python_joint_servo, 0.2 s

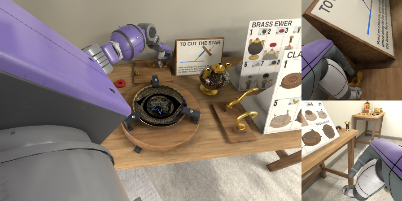R joints 25 90 -32 137 -5 -34 128, 440 -238 105, 34 50 -79, 93 -31 21, 8, tips 15 30 124, 16 63 126, 6 43 74, -10 40 66. L joints 61 58 -17 58 69 -56 -19, 558 556 33, 0 0 -100, -100 -5 0, 17, tips 15 -24 125, 15 -69 125, 6 -44 74, -10 -40 66. Torso joints 408. Base. Head 56 50. Camera 138 64 483, 36 53 -77, 83 -56 0
right.servo_j([0.440, 1.573, -0.554, 2.386, -0.095, -0.600, 2.237])
right.gripper.move(0.008)
right.move_thumb(0.015, 0.030, 0.124)
right.move_index(0.016, 0.063, 0.126)
right.move_middle(0.006, 0.043, 0.074)
right.move_ring(-0.010, 0.040, 0.066)
left.servo_j([1.056, 1.007, -0.296, 1.010, 1.201, -0.971, -0.339])
left.gripper.move(0.017)
left.move_thumb(0.015, -0.024, 0.125)
left.move_index(0.015, -0.069, 0.125)
left.move_middle(0.006, -0.044, 0.074)
left.move_ring(-0.010, -0.040, 0.066)
torso.move(0.408)
base.move(0.000, 0.000, 0.000)
head.move(0.977, 0.872)

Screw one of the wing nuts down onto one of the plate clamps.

right.gripper.move(0.009)
right.move_ring(-0.010, 0.040, 0.065)
left.servo_j([1.052, 0.999, -0.296, 0.998, 1.201, -0.958, -0.350])
left.move_thumb(0.015, -0.024, 0.124)
